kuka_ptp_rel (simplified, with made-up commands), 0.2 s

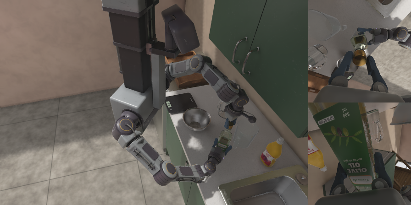R joints 66 18 69 65 -29 -31 -101, 459 73 123, 16 99 0, -99 16 0, 65. L joints 132 -6 45 61 69 -59 120, 457 78 295, 0 0 -100, -51 -86 0, 31. Torso joints 601. Base. Camera 439 -660 1101, -34 62 -71, 89 46 -3

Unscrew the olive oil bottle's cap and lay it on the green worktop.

R: GRIP(56.2)
L: PTP_REL {A1 0.23, A2 -0.31, A3 -0.78, A4 0.13, A5 -0.81, A6 -0.65, A7 7.99}
L: GRIP(0.0)
